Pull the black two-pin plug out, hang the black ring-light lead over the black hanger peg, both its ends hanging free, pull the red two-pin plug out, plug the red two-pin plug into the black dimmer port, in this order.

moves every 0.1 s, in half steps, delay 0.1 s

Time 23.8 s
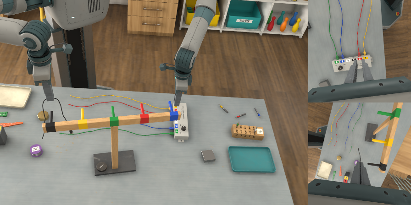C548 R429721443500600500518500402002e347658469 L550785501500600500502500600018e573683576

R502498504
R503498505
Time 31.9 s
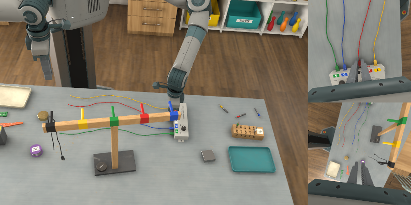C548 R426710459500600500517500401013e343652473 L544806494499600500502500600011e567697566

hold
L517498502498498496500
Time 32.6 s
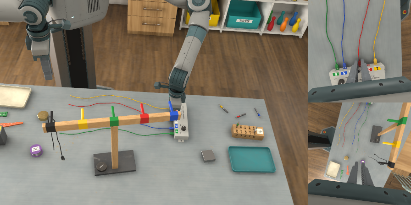C548 R426711459500600500517500401013e343652473 L545806494499600500502500600011e567697566

L502498504
L497498504
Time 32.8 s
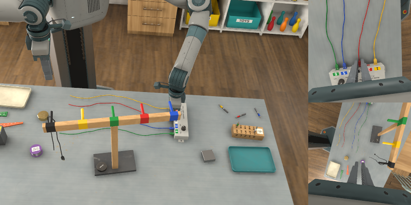C548 R426711459500600500517500401013e343652473 L545806494499600500502500600011e567697566

L497498504
hold
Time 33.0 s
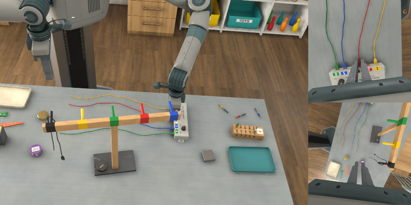C548 R426711459500600500517500401013e343652473 L545806494500600500502500600011e567697566

hold
L497498504500500500510
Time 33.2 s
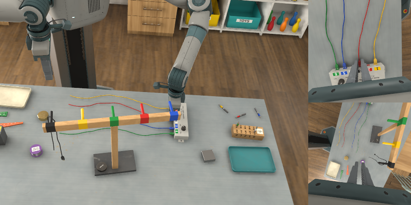C548 R426711459500600500517500401013e343653473 L545806494500600500502500600011e567697566

R502498504 L497498504500500500507
hold
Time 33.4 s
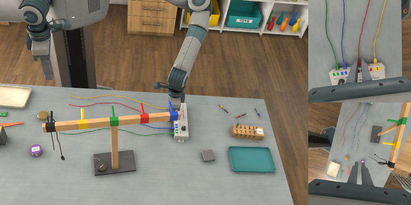C548 R426711459500600500517500401013e343653473 L545806494500600500502500600019e567697566

R502498504
L501496502
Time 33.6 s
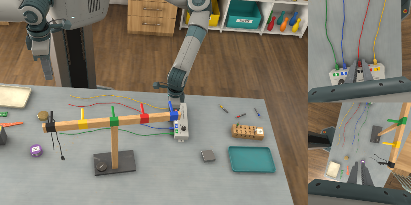C548 R426711459500600500517500401013e343653473 L545806494500600500502500600018e567697566

L501488502
L499474503
L499448503e501468502
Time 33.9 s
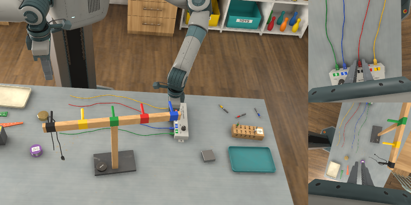C548 R426711459500600500517500401013e343652473 L545805494500600500502500600018e567696566

L497424504e502454504
L494398501e502436508
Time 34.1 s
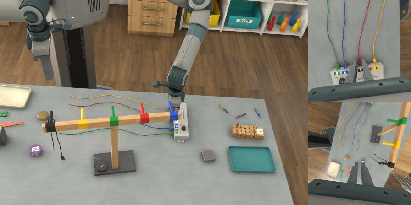C548 R426711459500600500517500401013e343653473 L545803494500600500502500600018e567695566

R499496503 L488382502e501430511
L484378504
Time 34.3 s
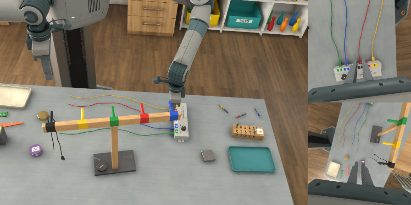C548 R426711459500600500517500401013e343653473 L544795494500600500502500600018e568689567

R499498503 L484386504
L487412505
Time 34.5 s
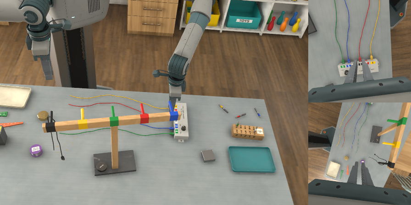C548 R426710459500600500517500401013e343652473 L543785494500600499502501600018e568683569

L491438505
L495464503
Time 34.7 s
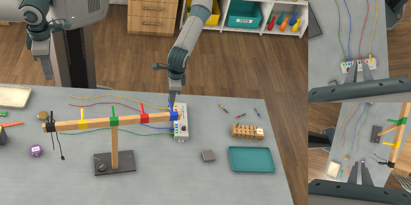C548 R426710459500600500517500401013e343653473 L542777494501600499502501600018e568679570

hold
hold
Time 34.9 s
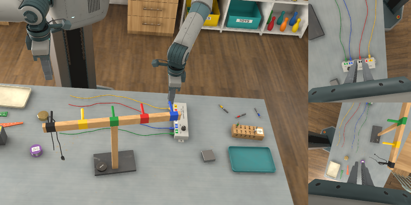C548 R426711459500600500517500401013e343653473 L541774494501600500502500600018e568677570

hold
hold
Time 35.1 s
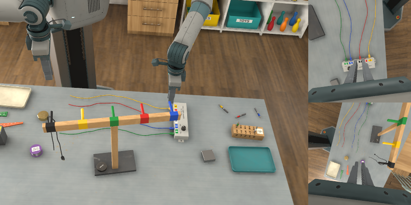C548 R426711459500600500517500401013e343653473 L541773494500600500502500600018e568676570

hold
hold
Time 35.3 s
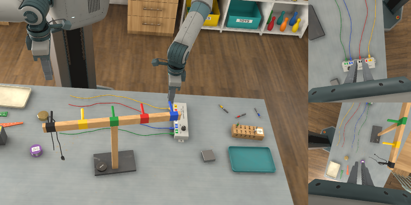C548 R426711459500600500517500401013e343653473 L541773494500600500502500600018e568676570

hold
hold
